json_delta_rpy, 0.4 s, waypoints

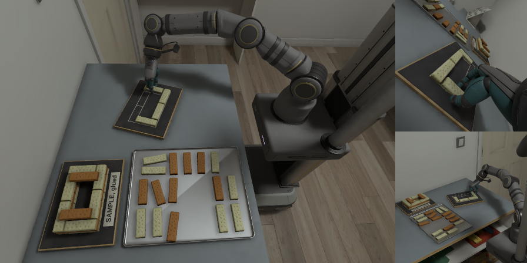R 597 -75 30, 0 3 -100, 30 95 3, 15, tips 12 19 105, 13 55 106, 5 38 52. Base. Camera 498 519 631, -8 -55 -83, -100 6 6

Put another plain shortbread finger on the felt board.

{"arm": {"position": {"x": 0.2, "y": -0.2, "z": -1.0}, "grip": 0.25, "thumb": {"thumb_x": 0.0, "thumb_y": -4.0, "thumb_z": 0.0}, "index": {"index_x": 0.0, "index_y": 6.8, "index_z": 0.0}, "middle": {"middle_x": 0.0, "middle_y": -1.7, "middle_z": 6.9}}, "base": {"forward": -0.1, "left": 0.1, "turn_left": 0.0}}
